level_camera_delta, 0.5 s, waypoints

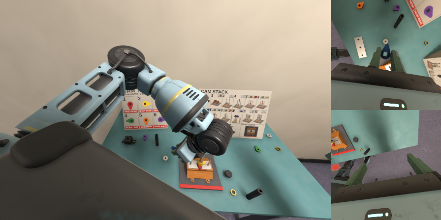R 503 282 137, -1 100 1, 100 1 -5, 109. L 47 417 240, -39 86 32, 63 0 78, 26. Base. Camera 597, 0 65 76, 100 0 0

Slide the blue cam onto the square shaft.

R500499500500500500500 L596476467500578500495 B500500500
